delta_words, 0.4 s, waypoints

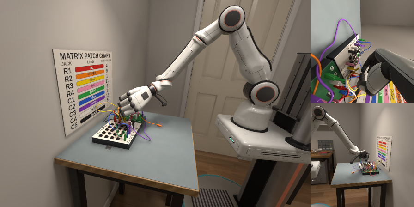R -158 322 694, -81 57 16, -19 0 -98, 0, tips 25 52 152, 27 79 153, 9 62 102, -14 57 91, -30 56 82. Base. Camera 413, 3 34 94, 100 -9 0

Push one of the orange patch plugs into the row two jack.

R left 14 down 26 away 3 tipaway 1 tipleft 2 open 4t499496503i499507504m500500503r500500503l501499502 B500500500
